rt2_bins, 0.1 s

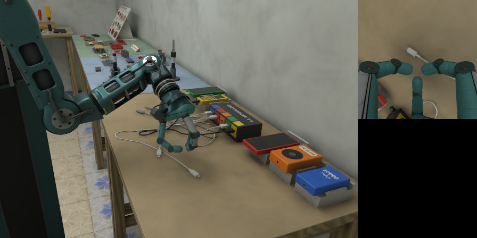R 350 273 902, 40 -6 -92, -87 30 -39, 18, tips 0 -17 137, 15 8 136, -15 9 137. Base. Camera 749 -275 1296, -56 72 -41, 78 62 2

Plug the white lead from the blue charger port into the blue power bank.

0 127 128 128 126 126 130 225 128 128 128 128 128 128 128 128 128 128 128 128
